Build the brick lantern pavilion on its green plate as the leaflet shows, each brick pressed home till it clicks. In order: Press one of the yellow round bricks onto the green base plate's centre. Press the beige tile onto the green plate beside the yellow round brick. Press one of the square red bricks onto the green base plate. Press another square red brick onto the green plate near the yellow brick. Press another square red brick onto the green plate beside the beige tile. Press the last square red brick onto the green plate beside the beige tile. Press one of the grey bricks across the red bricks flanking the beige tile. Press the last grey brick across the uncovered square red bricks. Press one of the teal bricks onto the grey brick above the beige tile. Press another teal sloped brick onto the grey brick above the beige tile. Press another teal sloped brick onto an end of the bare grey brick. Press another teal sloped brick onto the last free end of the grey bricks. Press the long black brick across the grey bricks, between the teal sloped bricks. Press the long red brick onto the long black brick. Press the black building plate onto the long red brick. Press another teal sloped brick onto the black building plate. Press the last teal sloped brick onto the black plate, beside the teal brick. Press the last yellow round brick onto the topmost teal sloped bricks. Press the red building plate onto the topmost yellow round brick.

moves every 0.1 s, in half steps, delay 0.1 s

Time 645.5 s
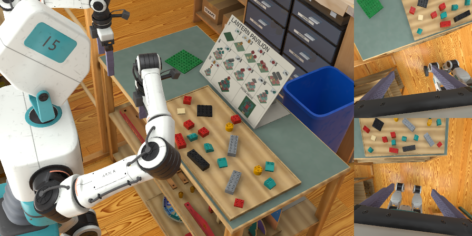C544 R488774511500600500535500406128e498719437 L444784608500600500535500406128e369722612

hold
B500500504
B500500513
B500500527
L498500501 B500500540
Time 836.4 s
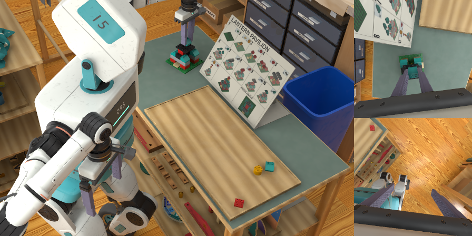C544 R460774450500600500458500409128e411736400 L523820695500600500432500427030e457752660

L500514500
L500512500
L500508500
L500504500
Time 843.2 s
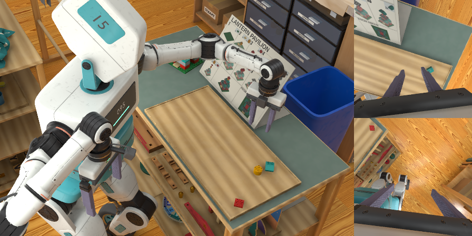C544 R460774450500600500458500409128e411736400 L589816557499600500586501448056e541767612

L538548421501464497500
L533566436501466497500
L523574455499470498500
L514570476499476498500
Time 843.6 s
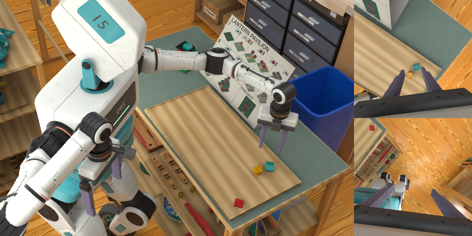C544 R460774450500600500458500409128e411736400 L597826539499600501596501473056e546769593

L505554493499484498500
L502532499
L501516502
L501512502499500498500
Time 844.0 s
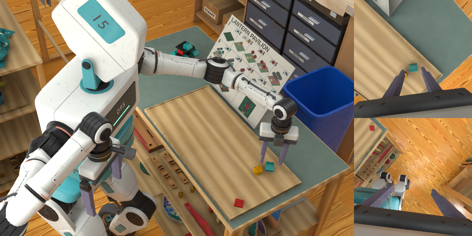C544 R460774450500600500458500409128e411736400 L598838536499600500599501486056e545774588

L501508502
hold
L500500500
hold
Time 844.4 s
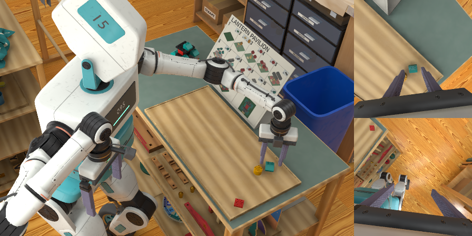C544 R460774450500600500458500409128e411736400 L599840536500600500599500486056e545775589

hold
L501506502500504500482
L502512503500506500500
L502518503500504500500
L500520500
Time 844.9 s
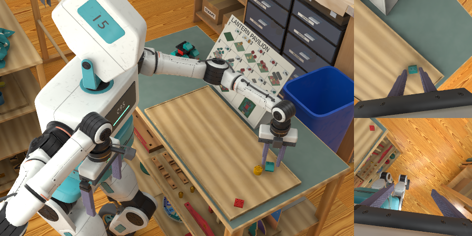C544 R460774450500600500458500409128e411736400 L599841537500600500599500483038e545775589

L499520498
L500518500500500500497
L501514502
L500508500
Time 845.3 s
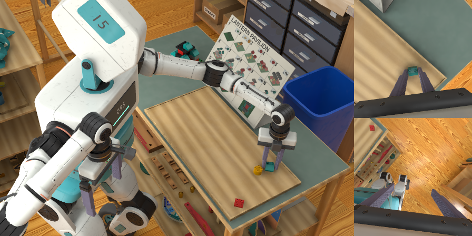C544 R460774450500600500458500409128e411736400 L599846537500600500599500483035e545777589

hold
hold
L500500500500500500465
hold
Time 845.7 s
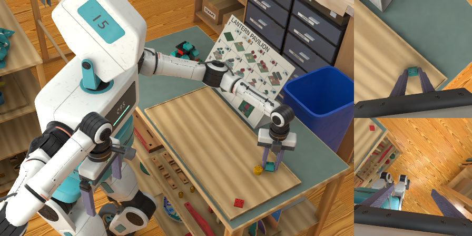C544 R460774450500600500458500409128e411736400 L599846537500600500599500483030e545778589

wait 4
L500492500
L500478500
L499450503500506500500
L498424505500514500500e507462512
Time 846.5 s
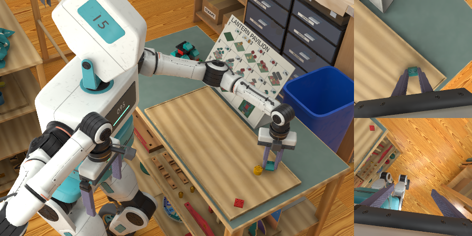C544 R460774450500600500458500409128e411736400 L599844537500600500599500483030e545777589

L492406514500522500500e505454525
L484402528501530502500
L474412547501532502500
L466428565501532502500
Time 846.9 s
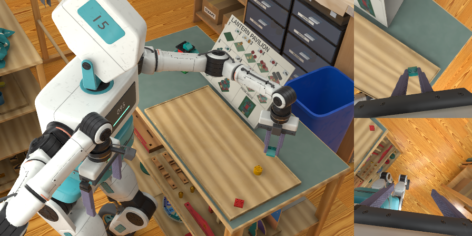C544 R460774450500600500458500409128e411736400 L597825540501600500594499467030e546768594

L458448579501534502500
L454464588501534502500
L449480593501534502500
L449490596499532503500
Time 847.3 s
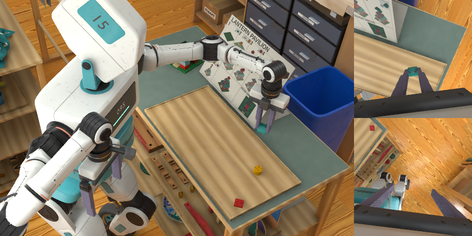C544 R460774450500600500458500409128e411736400 L588812557501600500583499444030e541765612

L449496596500532504500
L449500596502534503500e442486584
L449502596501534502500
L449502596501532502500
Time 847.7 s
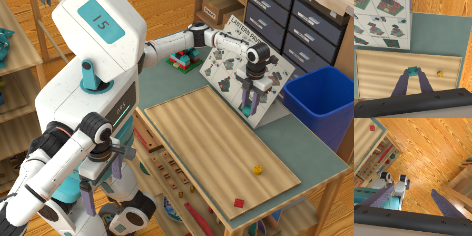C544 R460774450500600500458500409128e411736400 L577811578501600500566500425030e529763632

L449502596501532502500
L450500595501532502500
L450500595501532502500
L450500595501534502500
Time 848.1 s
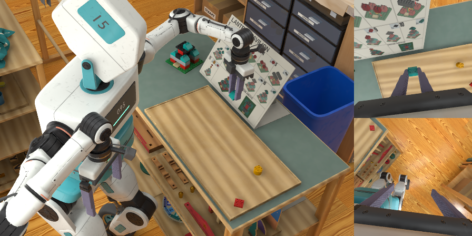C544 R460774450500600500458500409128e411736400 L566811599501600500545500411030e511760649

L449500596501534502500
L449500596500532500500
L450500595500532500500e408486524
L450500595501534502500e413490517
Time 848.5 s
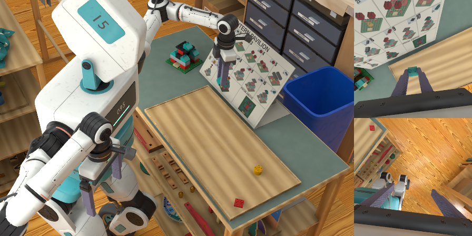C544 R460774450500600500458500409128e411736400 L554811620501600500521500402030e490754658

L450500595501534502500e416490511
L449500596501534502500
L449500596503534501500
L450500595502532499500
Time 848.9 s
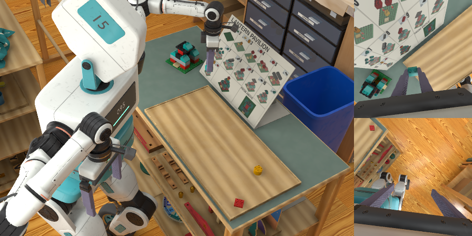C544 R460774450500600500458500409128e411736400 L543811641500600499496499400030e471752661

L450500595500532500500
L450498595501534502500
L451500597503534501500e458506494
L454500597503534501500
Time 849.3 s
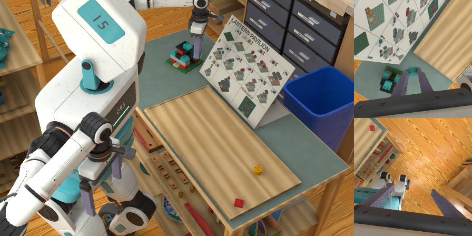C544 R460774450500600500458500409128e411736400 L532811662500600499471499404030e457750659

L454500597502534499500
L458500600502534499500
L468502601503532501500
L479506597503530501500
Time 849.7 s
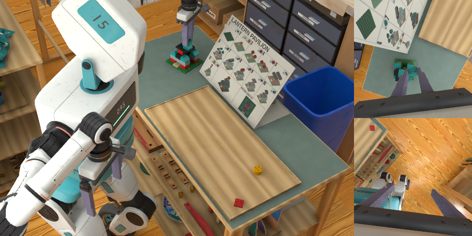C544 R460774450500600500458500409128e411736400 L522811684501600499447499415030e452751658

L490520572503528501500
L498534545503522501500
L501532522503512501500
L502520508502504499500
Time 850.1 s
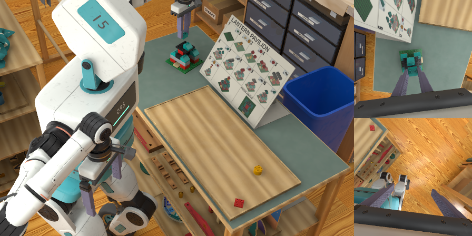C544 R460774450500600500458500409128e411736400 L519815700500600499431499427030e456753660

L503514501
L501512497
L500508500
L500504500
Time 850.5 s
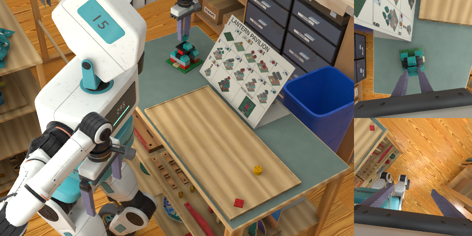C544 R460774450500600500458500409128e411736400 L519819701500600500430500428030e456754660

hold
hold
hold
L500506500
L498514501
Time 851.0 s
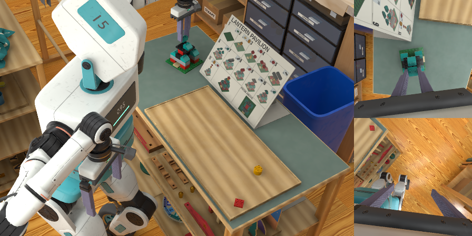C544 R460774450500600500458500409128e411736400 L519820701500600500430500428030e456754660

L498516501
L500516500
L502516499
L502514499
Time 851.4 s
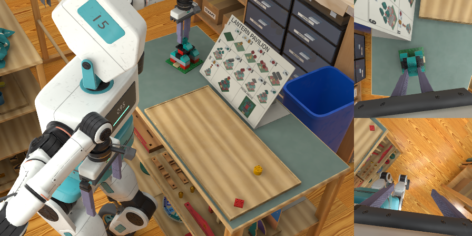C544 R460774450500600500458500409128e411736400 L519823701500600500430500428030e456755660

L502510499
L500508500
L500508500
L500508500
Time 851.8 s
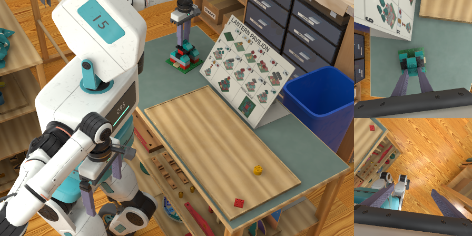C544 R460774450500600500458500409128e411736400 L519825701500600500430500428030e456756660

L500506500
hold
hold
L500512500
L500520500
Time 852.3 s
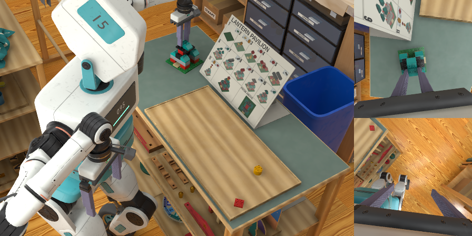C544 R460774450500600500458500409128e411736400 L519826701500600500430500428030e456756660

L500520500
L500516500
L500510500
L500502500
L500500500
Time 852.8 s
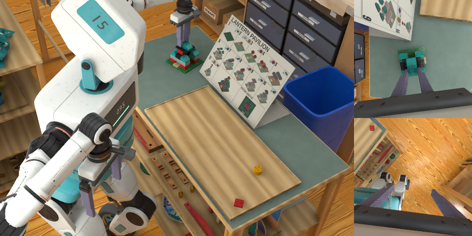C544 R459774450500600500458500409128e411736400 L519827701500600500430500428030e456756660

hold
hold
L500500500500500500510
L500500500500500500509
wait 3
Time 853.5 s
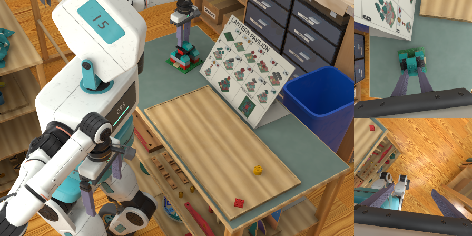C544 R460774450500600500458500409128e411736400 L519827701500600500430500428030e456756660

hold
L500496500
L500486500
L500466491500498500500
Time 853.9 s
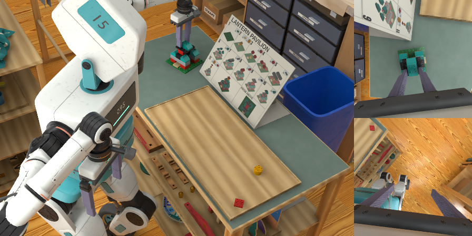C544 R460774450500600500458500409128e411736400 L519826701500600500430500428039e456756660

L501442477500492500500
L505444451500486500503e485490497
L512470420500482500500e479496496
L521492399498480501504e481496495
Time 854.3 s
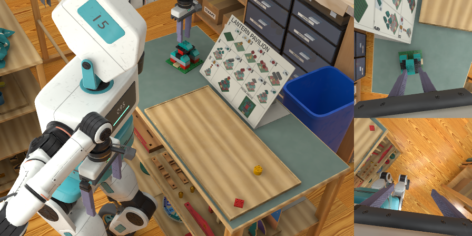C544 R460774450500600500458500409128e411736400 L519816695500600501434501424039e453753659

L531500393498480501500e497498499
L538502396498480501500
L542502396497480499500
L542500396497480499504
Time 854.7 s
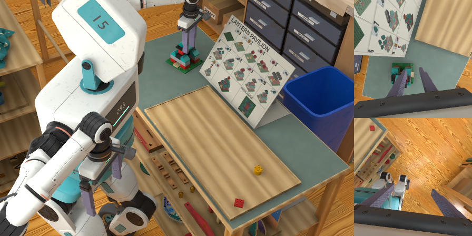C544 R460774450500600500458500409128e411736400 L526815673500600501447501415043e452753659

L543500397498480501500
L544502399498480501500e555504508
L546502398497478499500e561510507
L546500398497478499500
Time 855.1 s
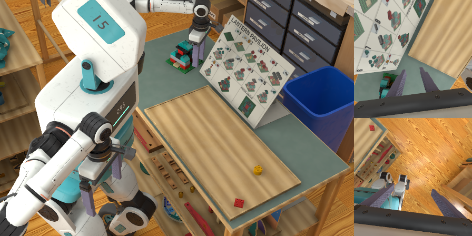C544 R460774450500600500458500409128e411736400 L535815650500600501460501408047e461752660

L544500399499480498500
L544500399500480500504
L544500399498480501500
L544500399497480499506
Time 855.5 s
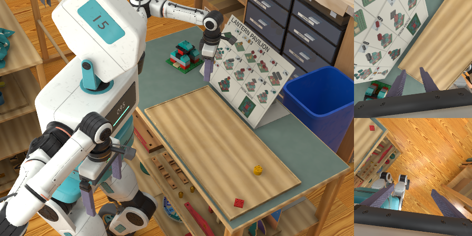C544 R460774450500600500458500409128e411736400 L545815628500600501476501403047e478753660

L544500399499478498500
L546500398499478498500
L546500398498480501500
L544500399498480501500
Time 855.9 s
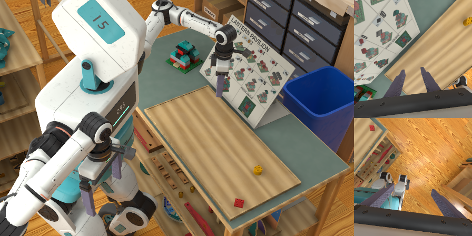C544 R460774450500600500458500409128e411736400 L555815605500600501492501400053e499757655

L544500399499480498500
L544500399499480498503e587514435
L544500399499478498500
L544500399499478498500
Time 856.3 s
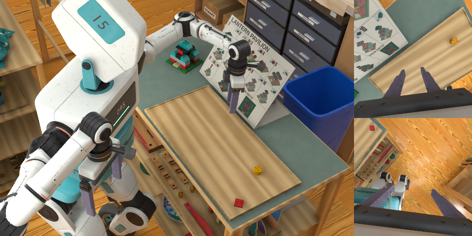C544 R460774450500600500458500409128e411736400 L565815583499600501507501400053e521762642

L544502399499480498500
L544504399499480498500
L544508399499480498500
L543516402499480498500
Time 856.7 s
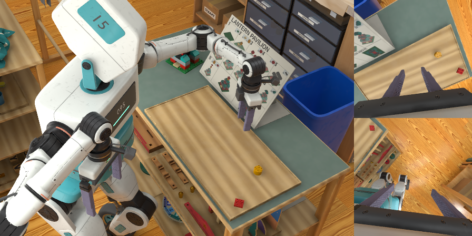C544 R460774450500600500458500409128e411736400 L574816560499600501524501403056e536764622

L543528405499480498500e536504409
L540544413499480498500
L535564427499480498500
L524576449499482498500
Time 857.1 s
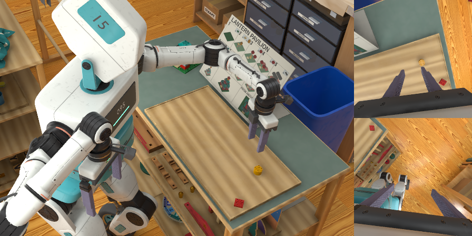C544 R460774450500600500458500409128e411736400 L584822539499600501538501408056e544766602

L515574473498486497500
L506558490498490497500
L502536499
L503518501
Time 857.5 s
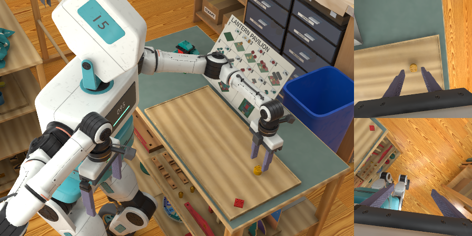C544 R460774450500600500458500409128e411736400 L587837532500600501549501413056e545773594

L501510502
L500506500
L500504500
hold
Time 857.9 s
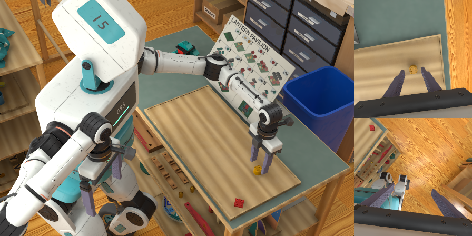C544 R460774450500600500458500409128e411736400 L587840532500600501549500413056e545774594

hold
hold
L500514500500500500489
L502528499
